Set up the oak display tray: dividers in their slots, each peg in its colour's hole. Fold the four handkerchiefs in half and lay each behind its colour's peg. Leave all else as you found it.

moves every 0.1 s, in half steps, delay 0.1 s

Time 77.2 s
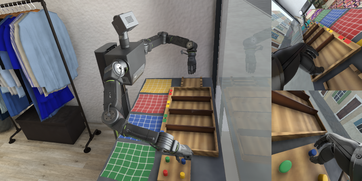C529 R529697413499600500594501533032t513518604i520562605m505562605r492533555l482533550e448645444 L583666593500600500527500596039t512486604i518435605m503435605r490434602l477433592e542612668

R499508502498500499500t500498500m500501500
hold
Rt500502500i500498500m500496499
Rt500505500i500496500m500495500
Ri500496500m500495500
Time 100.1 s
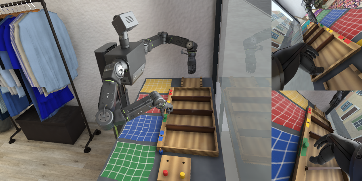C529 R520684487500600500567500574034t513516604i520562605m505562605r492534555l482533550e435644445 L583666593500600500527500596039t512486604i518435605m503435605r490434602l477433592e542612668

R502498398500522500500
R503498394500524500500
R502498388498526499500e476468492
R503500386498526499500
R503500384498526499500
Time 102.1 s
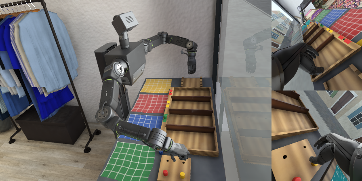C529 R523686403500600501598500517034t513516604i520562605m505563605r492534555l482533550e443640442 L583666593500600500527500596039t512486604i518435605m503435605r490434602l477433592e542612668

R503532445
R503532455499500502500
R502524470
hold
R501504496
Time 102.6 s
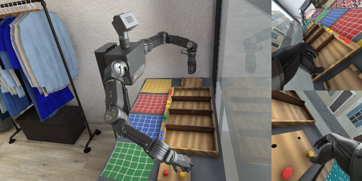C529 R524691394500600501599500516034t513516604i520562605m505563605r492534555l482533550e453641442 L583666593500600500527500596039t512486604i518435605m503435605r490434602l477433592e542612668

hold
hold
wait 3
R499498504
hold
hold
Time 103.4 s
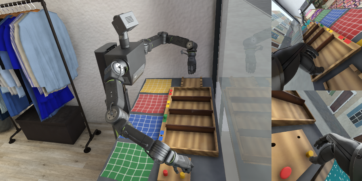C529 R524691394500600500599500516034t513516604i520562605m505563605r492534555l482533550e453641442 L583666593500600500527500596039t512486604i518435605m503435605r490434602l477433592e542612668

hold
R499504502
R499512502
R499520502
R497524500
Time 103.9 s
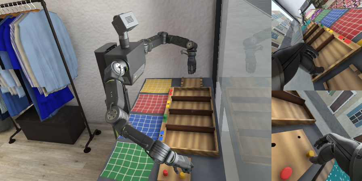C529 R524693394500600500599500516034t513516604i520562605m505563605r492534555l482533550e454642443 L583666593500600500527500596039t512486604i518435605m503435605r490434602l477433592e542612668

R497526500
R496526502
R496524502498500499500
R497522500
R497514500
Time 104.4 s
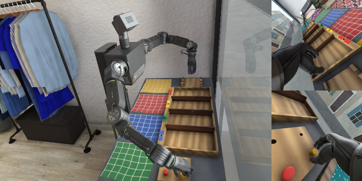C529 R524698394500600500599500516034t513516604i520562605m505563605r492534555l482533550e455644444 L583666593500600500527500596039t512486604i518435605m503435605r490434602l477433592e542612668

hold
hold
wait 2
Rt500505500i500495500m500495500
hold
Rt500505500i500495500m500495500
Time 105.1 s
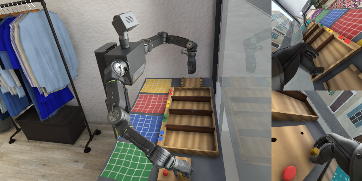C529 R524699394500600500599500516029t513518604i520560605m505560605r492534555l482533550e455644444 L583666593500600500527500596039t512486604i518435605m503435605r490434602l477433592e542612668

Rt500504500i500495500m500495500
Rt500504500
Ri499499500m500498500
Rt500507498i499497499m500496498r500500498l501500498
Rt500507498
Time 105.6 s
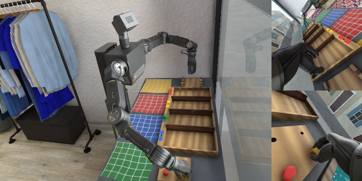C529 R524699394500600500599500516019t513523605i520555605m505555605r492534555l482533550e455644444 L583666593500600500527500596039t512486604i518435605m503435605r490434602l477433592e542612668

Rt500507498i500496499r500500497
Rl501500498
Rm500496499r500500498
Rr500500498l500500498
hold
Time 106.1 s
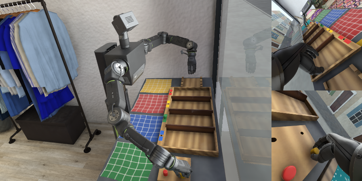C529 R524699394500600500599500516016t513525604i520554605m505554605r492533552l483533547e455644444 L583666593500600500527500596039t512486604i518435605m503435605r490434602l477433592e542612668

Rr500500498l500500498
hold
hold
R499488502
R499478502
R499470502
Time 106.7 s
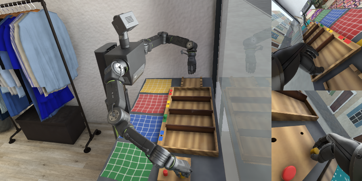C529 R524698394500600500599500516016t513525604i520554605m505554605r492533550l482533545e455644444 L583666593500600500527500596039t512486604i518435605m503435605r490434602l477433592e542612668

R499468502
R499468502
R498466503
R499464512
R499460522
